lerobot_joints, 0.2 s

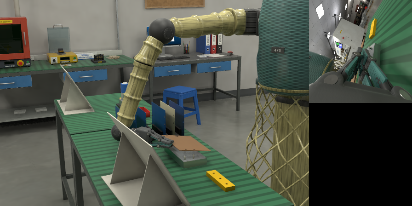R joints 92 16 -8 73 -122 100 96, 673 -253 884, -31 94 -12, 14 -8 -99, 2. Torso joints 819. Base. Camera 1854 771 1468, -71 -66 -25, -68 74 -2
{"j1.pos": 92.2, "j2.pos": 15.5, "j3.pos": -7.6, "j4.pos": 72.6, "j5.pos": -122.5, "j6.pos": 99.8, "j7.pos": 96.0, "grip.pos": 2, "t1.pos": 818.5, "forward.pos": 0.0, "left.pos": 0.0, "turn_left.pos": 0.0}

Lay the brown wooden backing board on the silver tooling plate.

{"j1.pos": 90.8, "j2.pos": 15.6, "j3.pos": -7.0, "j4.pos": 71.2, "j5.pos": -121.7, "j6.pos": 100.6, "j7.pos": 97.2, "grip.pos": 0, "t1.pos": 818.8, "forward.pos": 0.0, "left.pos": 0.0, "turn_left.pos": 0.0}
